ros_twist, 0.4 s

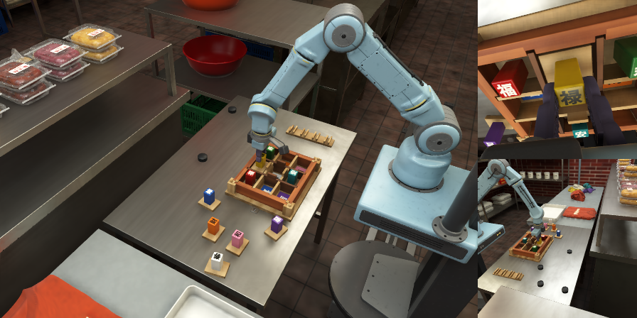R 531 154 96, 0 1 -100, 0 -100 -1, 25. Camera 142 1046 938, 35 -67 -66, -88 -48 3

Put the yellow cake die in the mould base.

twist: {linear: {x: 0.000, y: 0.001, z: -0.057}, angular: {x: 0.00, y: 0.00, z: 0.00}}
gripper: {position: 0.015}
